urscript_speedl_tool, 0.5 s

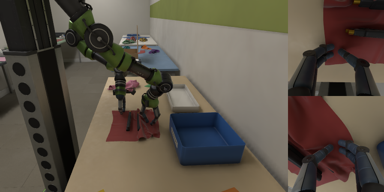R 31 506 824, 1 100 0, 90 -1 -43, 12, tips 0 -15 146, 12 14 147, -12 14 147. L -131 507 937, 0 100 0, -1 0 -100, 9, tips 0 14 145, 12 -12 146, -12 -12 146. Base. Camera 524, 0 40 91, 100 0 0

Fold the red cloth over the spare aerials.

speedl(in_tool([-0.001, 0.026, -0.002, 0.00, 0.00, 0.00]), a=5) # right
rq_move(226) # right
set_thumb([0.000, 0.000, 0.000]) # right
set_index([0.000, 0.000, 0.000]) # right
set_middle([0.000, 0.000, 0.000]) # right
speedl(in_tool([0.000, 0.000, -0.001, 0.00, 0.00, 0.00]), a=5) # left
rq_move(229) # left
set_thumb([0.000, 0.002, 0.001]) # left
set_index([0.000, 0.000, 0.000]) # left
set_middle([0.000, 0.000, 0.000]) # left
set_base([0.000, 0.000, 0.000])
